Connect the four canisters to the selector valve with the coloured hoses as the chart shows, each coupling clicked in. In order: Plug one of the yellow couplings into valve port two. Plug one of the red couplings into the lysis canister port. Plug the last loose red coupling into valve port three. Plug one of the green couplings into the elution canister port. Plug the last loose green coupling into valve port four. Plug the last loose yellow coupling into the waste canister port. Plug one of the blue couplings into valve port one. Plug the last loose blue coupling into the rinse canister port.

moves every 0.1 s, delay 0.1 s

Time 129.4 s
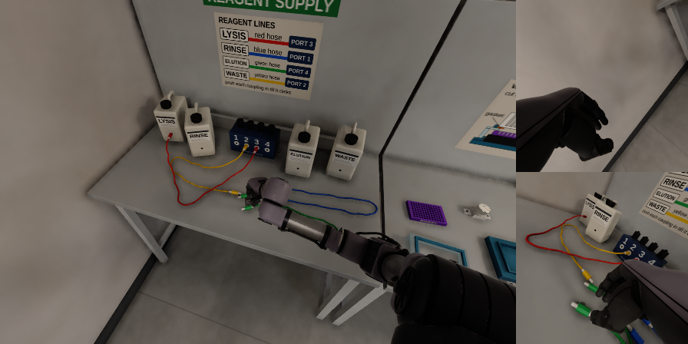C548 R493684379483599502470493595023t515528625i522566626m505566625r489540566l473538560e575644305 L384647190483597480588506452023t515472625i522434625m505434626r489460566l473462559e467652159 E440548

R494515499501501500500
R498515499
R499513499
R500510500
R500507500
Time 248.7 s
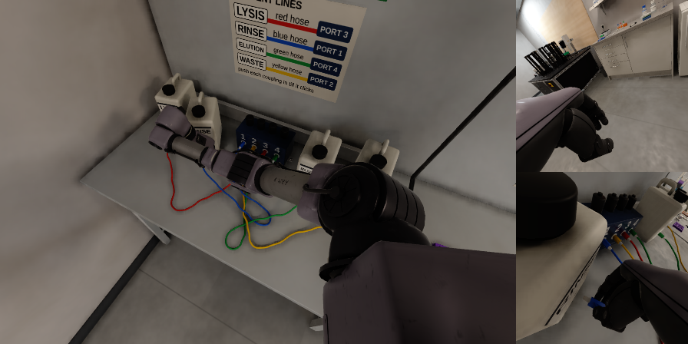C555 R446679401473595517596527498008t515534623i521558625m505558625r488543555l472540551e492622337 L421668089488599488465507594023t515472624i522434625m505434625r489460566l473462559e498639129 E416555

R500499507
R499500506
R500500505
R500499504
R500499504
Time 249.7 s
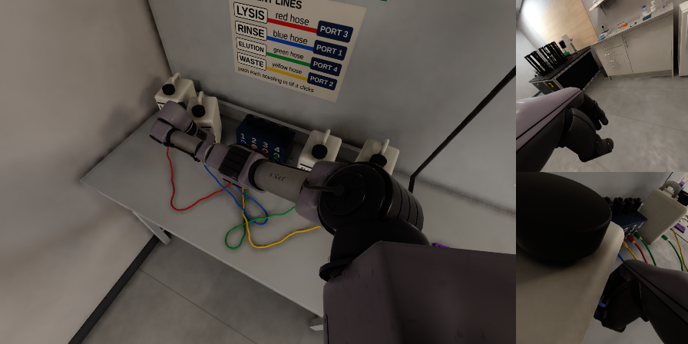C555 R446679405473595517596527498008t515534623i521558625m505558625r488543555l472540551e489618338 L421668089488599488465507594023t515472624i522434625m505434625r489460566l473462559e498639129 E416555

R500498507
R501498509
R501497511
R500497511
R500497510
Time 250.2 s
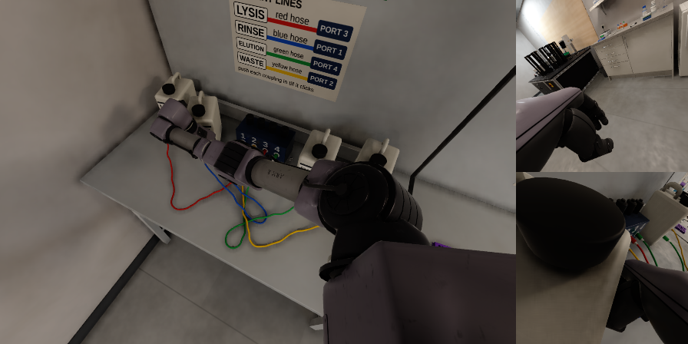C555 R446679407474595516596527498008t514534623i521557625m505558625r488543555l472540551e486615338 L421668089488599488465507594023t515472624i522434625m505434625r489460566l473462559e498639129 E416555

hold
hold
Rt506535483i498481492m500483491
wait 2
R500499504
R500500499
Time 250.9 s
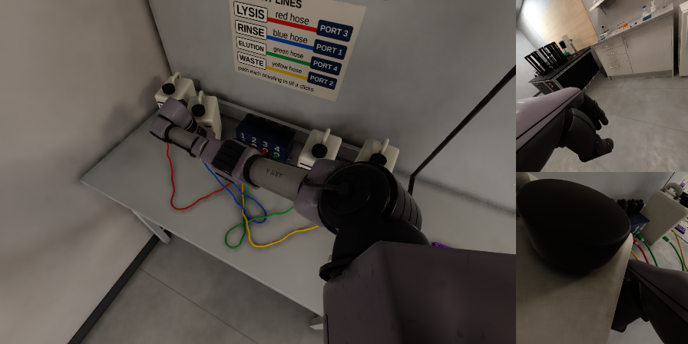C555 R446679407474595517596527498008t513534623i521558625m505558625r488543555l472540551e486615338 L421668088488599488465507594023t515472624i522434625m505434625r489460566l473462559e498639129 E416555

R500501497
R500501496
hold
hold
hold
R500501499t502519493i499490496m500491496
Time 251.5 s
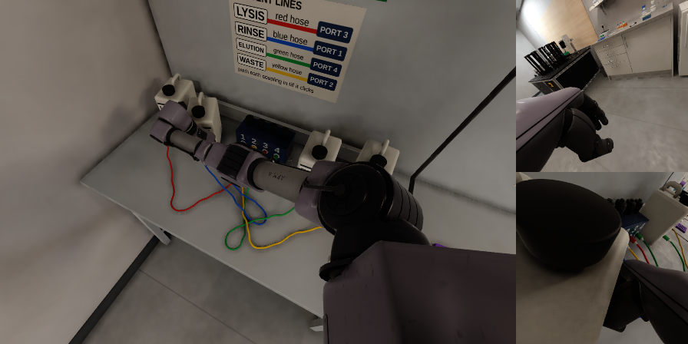C555 R446679406473595518596527498008t514534623i521558625m505558625r488543555l472540551e489618338 L421668089488599488465507594023t515472624i522434625m505434625r489460566l473462559e498639129 E416555

R500500500t499500500i500499500m500499500
Rt500499500i500501500m500501500
R500500500
Rt500500499i500501499m500501499
Ri500501500
Rt500496500i500505500m500505500r500500501
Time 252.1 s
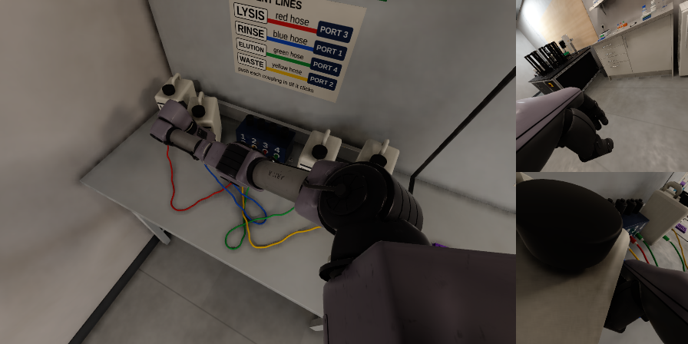C555 R446679406473595517596527498014t514532623i522560625m505560625r488543555l472540551e488617338 L421668089488599488465507594023t515472624i522434625m505434625r489460566l473462559e498639129 E416555

Rt501494501i501506500m500506500r500498505l500499504
R500499499t501497501i500503500m500503500r500499505l501498505
R500494495t501496501i500504500m500504500r500499505l501498506
R500487489500499499500t500495500i501506500m500506500r500499505l500499504
R495486483504489495500t500491500i501509500m500509500r500499505l500499503
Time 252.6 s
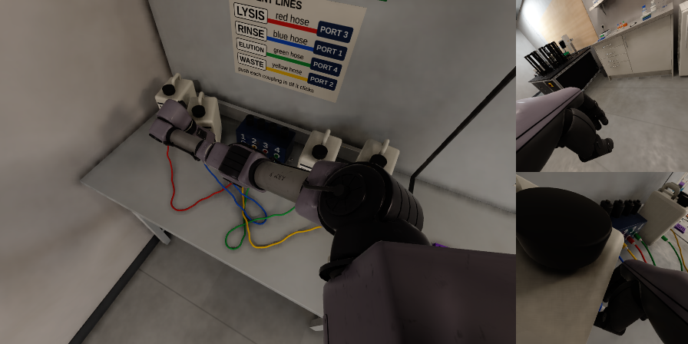C555 R446675404474595517596527499027t515525624i522567626m505568625r489541562l473538557e491620338 L421668089488599488465507594023t515472624i522434625m505434625r489460566l473462559e498639129 E416555

R489488480508477491500t500493500i501508500m500507500
R487490477510472488500t500496500l500500501
R489492476510472486500l500500501
R492491473511472485500r500499501
R495490469512472485500
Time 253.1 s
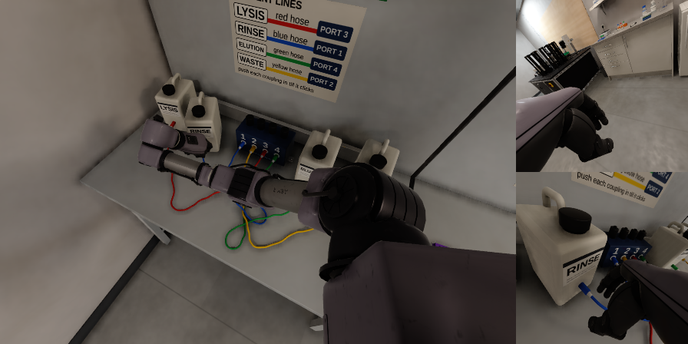C555 R441669391485596525588501548041t515518624i523575626m505575625r489540566l473537559e495633326 L421668089488599488465507594023t515472624i522434625m505434625r489460566l473462559e498639129 E416555

R502487464512475485500
R509484461512477484500
R514484463510482486500
R516486469508488489500
R512489481505493493500
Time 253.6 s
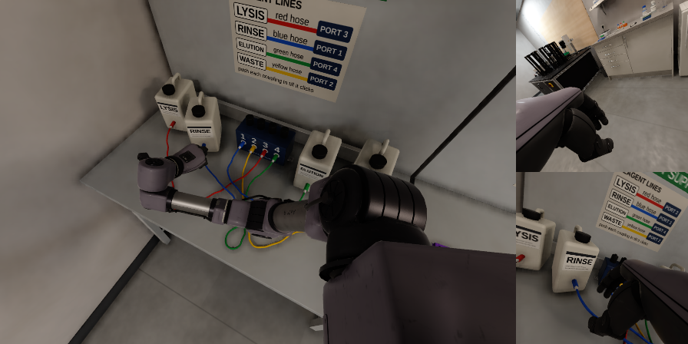C555 R446661373498592540561470573042t515518624i523575626m505575625r489540566l473537559e507646312 L421668089488599488465507594023t515472624i522434625m505434625r489460566l473462559e498639129 E416555

R506494490503497496500
hold
R500500499
hold
hold
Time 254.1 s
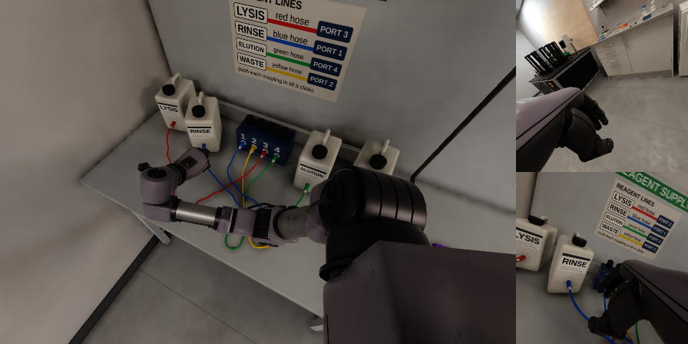C555 R448659370500591542558466574042t515518624i523575626m505575625r489540566l473537559e509647310 L421668089488599488465507594023t515472624i522434625m505434625r489460566l473462559e498639129 E416555

hold
hold
hold
hold
hold
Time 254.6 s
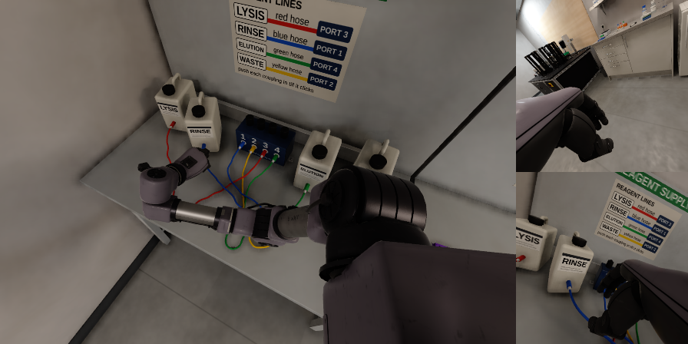C555 R448659370500591542558466574042t515518624i523575626m505575625r489540566l473537559e509647310 L421668089488599488465507594023t515472624i522434625m505434625r489460566l473462559e498639129 E416555

done
